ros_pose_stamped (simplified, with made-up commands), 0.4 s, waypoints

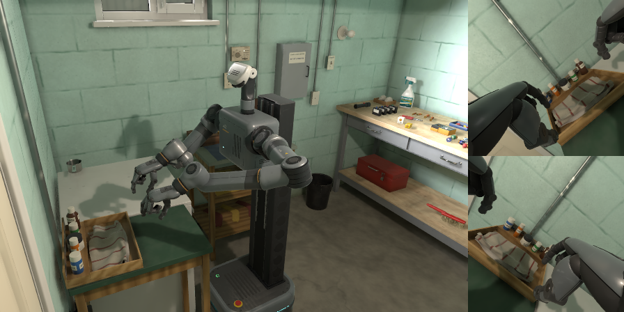R 567 17 170, 33 -1 -94, 94 -5 33, 29, tips 17 15 123, 26 77 125, 6 44 75, -13 40 67. L 586 223 173, 32 -6 -94, -93 17 -33, 28, tips 17 -16 123, 26 -77 125, 6 -44 75, -13 -40 66. Base. Camera 871 1272 886, -47 -78 -41, -86 51 1
right_pose: {position: {x: 0.5669, y: 0.0165, z: 0.1700}, orientation: {x: 0.713, y: 0.680, z: 0.118, w: 0.120}}
right_gripper: {position: 0.0285}
right_thumb: {thumb_x: 0.0168, thumb_y: 0.0154, thumb_z: 0.1234}
right_index: {index_x: 0.0263, index_y: 0.0768, index_z: 0.1248}
right_middle: {middle_x: 0.0056, middle_y: 0.0441, middle_z: 0.0745}
right_ring: {ring_x: -0.0131, ring_y: 0.0398, ring_z: 0.0669}
left_pose: {position: {x: 0.5857, y: 0.2225, z: 0.1735}, orientation: {x: -0.630, y: 0.759, z: -0.127, w: 0.108}}
left_gripper: {position: 0.0278}
left_thumb: {thumb_x: 0.0168, thumb_y: -0.0158, thumb_z: 0.1234}
left_index: {index_x: 0.0263, index_y: -0.0768, index_z: 0.1246}
left_middle: {middle_x: 0.0056, middle_y: -0.0436, middle_z: 0.0747}
left_ring: {ring_x: -0.0131, ring_y: -0.0398, ring_z: 0.0662}
base: {forward: 0.0000, left: 0.0000, turn_left: 0.000}

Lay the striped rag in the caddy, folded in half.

right_pose: {position: {x: 0.5659, y: 0.0166, z: 0.1718}, orientation: {x: 0.714, y: 0.681, z: 0.114, w: 0.117}}
right_gripper: {position: 0.0287}
right_thumb: {thumb_x: 0.0169, thumb_y: 0.0152, thumb_z: 0.1234}
right_index: {index_x: 0.0261, index_y: 0.0763, index_z: 0.1248}
right_middle: {middle_x: 0.0056, middle_y: 0.0444, middle_z: 0.0741}
right_ring: {ring_x: -0.0132, ring_y: 0.0398, ring_z: 0.0670}
left_pose: {position: {x: 0.5844, y: 0.2222, z: 0.1749}, orientation: {x: -0.630, y: 0.759, z: -0.124, w: 0.104}}
left_gripper: {position: 0.0274}
left_thumb: {thumb_x: 0.0169, thumb_y: -0.0160, thumb_z: 0.1234}
left_index: {index_x: 0.0261, index_y: -0.0763, index_z: 0.1248}
left_middle: {middle_x: 0.0056, middle_y: -0.0437, middle_z: 0.0740}
left_ring: {ring_x: -0.0134, ring_y: -0.0396, ring_z: 0.0660}
base: {forward: 0.0001, left: 0.0000, turn_left: 0.000}
